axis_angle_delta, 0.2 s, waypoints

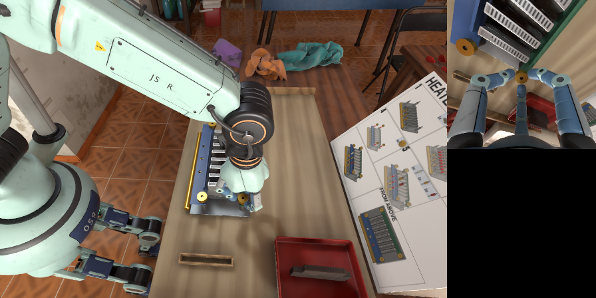R 505 -5 95, 1 0 -100, 100 4 1, 27, tips 0 -21 147, 19 10 146, -19 11 147. Base. Camera 488 -250 566, -6 63 -77, 100 5 -3

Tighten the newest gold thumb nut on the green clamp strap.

position: 0.0 0.0 -0.1; rotation: 0.07 0.10 -0.99 0.2; gripper: 2.6; thumb: 0.0 0.0 0.0; index: 0.0 0.0 0.0; middle: 0.0 0.0 0.0
base: 0.0 0.0 0.0
